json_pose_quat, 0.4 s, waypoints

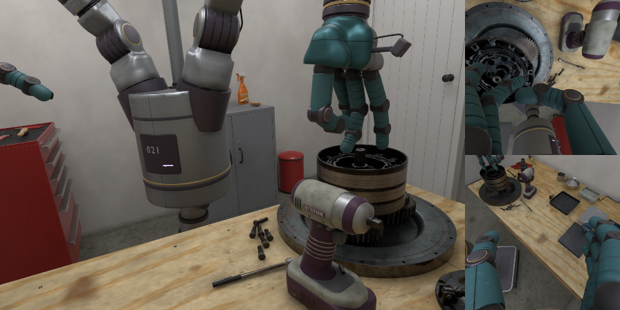R 645 -19 1242, 4 80 -60, 100 -3 3, 202, tips 0 -119 232, 37 116 235, 0 116 235, -37 116 235. L 376 581 1092, 15 -8 -99, 84 -51 17, 0, tips 0 -35 181, 37 -135 226, 0 -56 235, -37 -135 226. Camera 998 627 1265, -88 -37 -29, -37 93 -8
{"right": {"position": [0.645, -0.019, 1.242], "rotation": [0.303, -0.637, -0.627, -0.332], "gripper": 0.202, "thumb": [0.000, -0.119, 0.232], "index": [0.037, 0.116, 0.235], "middle": [0.000, 0.116, 0.235], "ring": [-0.037, 0.116, 0.235]}, "left": {"position": [0.376, 0.581, 1.092], "rotation": [0.073, 0.867, 0.491, 0.045], "gripper": 0.000, "thumb": [0.000, -0.035, 0.181], "index": [0.037, -0.135, 0.226], "middle": [0.000, -0.056, 0.235], "ring": [-0.037, -0.135, 0.226]}}

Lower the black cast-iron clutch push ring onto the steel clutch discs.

{"right": {"position": [0.644, -0.019, 1.242], "rotation": [0.303, -0.636, -0.627, -0.332]}, "left": {"position": [0.375, 0.581, 1.108], "rotation": [0.063, 0.867, 0.493, 0.046], "gripper": 0.050, "thumb": [0.000, 0.038, 0.227], "index": [0.037, -0.070, 0.237], "middle": [0.000, -0.060, 0.235], "ring": [-0.037, -0.067, 0.237]}}
